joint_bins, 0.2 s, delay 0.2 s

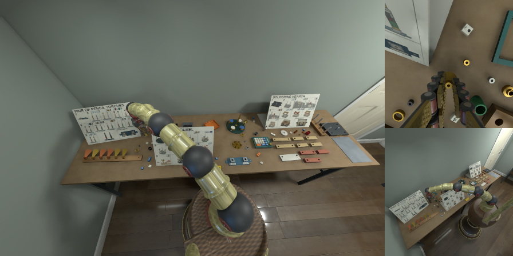R joints -22 61 15 42 0 61 7, 783 309 57, 0 0 -100, 26 -97 0, 10. Torso joints 273. Base. Camera 53 169 937, 57 -23 -79, -36 -93 1

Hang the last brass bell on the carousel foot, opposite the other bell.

134 113 128 137 129 134 125 14 128 128 128 128
